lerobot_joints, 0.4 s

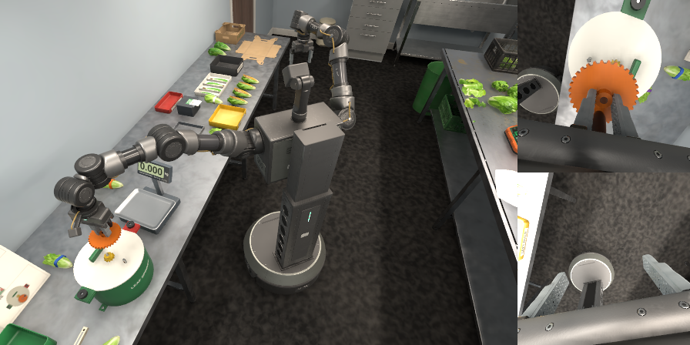R joints 144 11 -146 66 -85 63 120, 566 -284 362, 0 0 -100, 0 -100 0, 110. L joints 25 131 -120 39 -29 87 7, -177 835 308, 0 0 -100, 56 83 0, 23. Torso joints 637. Base. Camera -838 569 1146, 63 -27 -73, -38 -92 2
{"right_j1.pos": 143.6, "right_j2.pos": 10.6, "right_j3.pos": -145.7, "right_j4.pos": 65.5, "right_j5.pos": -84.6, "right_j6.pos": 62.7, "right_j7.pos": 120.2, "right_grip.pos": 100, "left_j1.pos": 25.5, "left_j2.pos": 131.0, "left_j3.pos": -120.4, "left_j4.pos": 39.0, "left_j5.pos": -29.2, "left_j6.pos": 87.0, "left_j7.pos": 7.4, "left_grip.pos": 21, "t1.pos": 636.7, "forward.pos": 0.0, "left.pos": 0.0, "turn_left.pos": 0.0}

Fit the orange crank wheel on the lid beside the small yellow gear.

{"right_j1.pos": 143.5, "right_j2.pos": 10.4, "right_j3.pos": -145.9, "right_j4.pos": 65.3, "right_j5.pos": -84.6, "right_j6.pos": 62.9, "right_j7.pos": 120.1, "right_grip.pos": 100, "left_j1.pos": 33.2, "left_j2.pos": 133.9, "left_j3.pos": -121.7, "left_j4.pos": 50.1, "left_j5.pos": -31.6, "left_j6.pos": 73.5, "left_j7.pos": 3.9, "left_grip.pos": 0, "t1.pos": 636.7, "forward.pos": 0.1, "left.pos": 0.0, "turn_left.pos": 0.0}
